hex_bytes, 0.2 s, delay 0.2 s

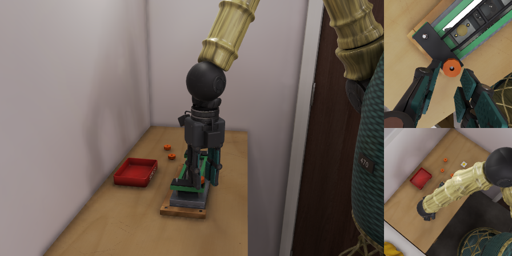R 30 380 717, -1 100 -1, 92 1 40, 32. Camera 1364, 0 34 94, 100 -1 0

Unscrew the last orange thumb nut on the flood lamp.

81E79C8037EE7F7D57B66
